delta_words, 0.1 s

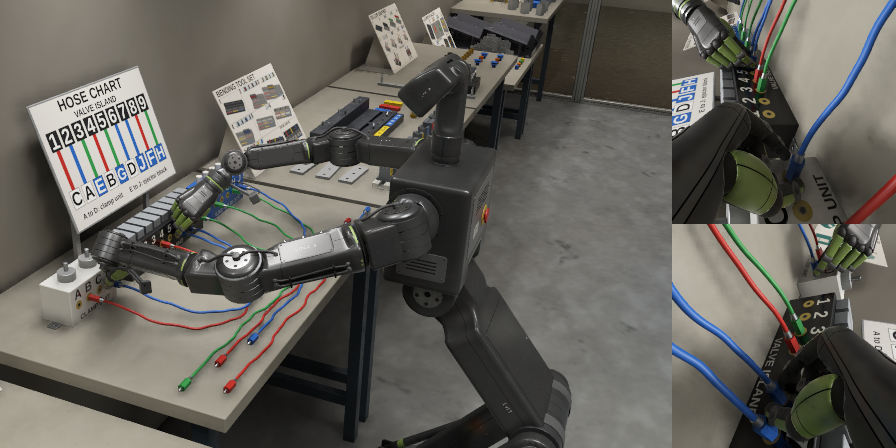R -354 903 1825, -51 84 18, -38 -3 -93, 11, tips 15 28 124, 15 66 126, 6 44 74, -10 40 66, -22 39 60. L -460 901 1555, -52 79 32, -47 5 -88, 11, tips 16 -28 124, 15 -65 125, 6 -43 73, -10 -41 64, -21 -39 59. Base. Camera 1804, 2 43 90, 100 -5 0

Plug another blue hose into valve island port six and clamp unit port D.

R right 0 tipaway 0 open 1t500499500i500500500m500500500r500501500l500500500 L right 11 down 2 near 5 tipnear 1 ccw 3 tipright 1 close 1t497499500i500500500m499500501r500500501l500500500 B500500500
